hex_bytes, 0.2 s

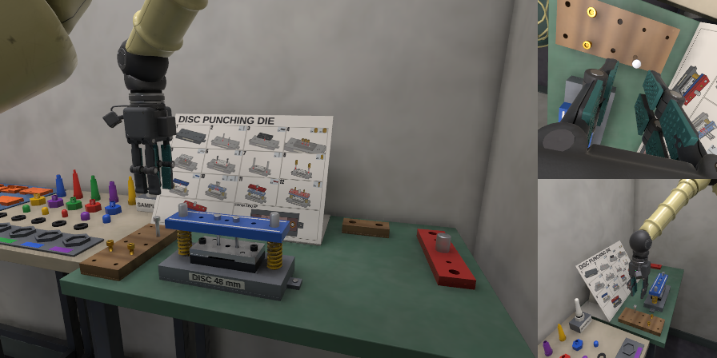R -229 169 645, 0 100 -1, 29 0 96, 32. Base. Camera 1114, 0 24 97, 100 0 0

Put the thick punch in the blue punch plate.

8DF85590680280B800B6D800800800
